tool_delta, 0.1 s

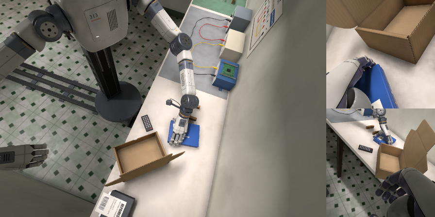R -410 660 123, -3 96 27, 99 0 12, 34, tips 15 23 124, 21 71 126, 4 72 125, -13 72 122, -28 74 109. L 146 901 288, -17 98 2, 14 1 99, 96, tips 15 28 114, 21 -121 114, 4 -121 116, -12 -122 112, -28 -116 94. Base. Camera 1720, 9 90 43, 99 -10 0

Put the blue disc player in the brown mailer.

R499500500500500500501t500500500i500500500r500499500l500500500 L498477503503499480500t500492504i500505502m500505502r500503501l499501501 B500500500
